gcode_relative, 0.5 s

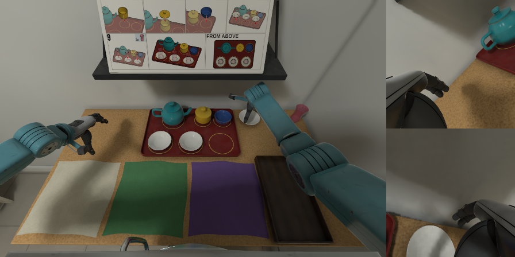R 658 -266 55, 5 -3 -100, 82 -57 6, 96, tips 15 -18 120, 21 111 121, 4 112 122. L 493 358 93, 17 -1 -99, -98 9 -17, 96, tips 16 18 119, 21 -111 121, 4 -112 122. Base. Head 0 52. Camera 124 0 614, 61 0 -79, 0 -100 0

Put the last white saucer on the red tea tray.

T1 G91 G1 X0.7 Y-0.3 Z-6.9
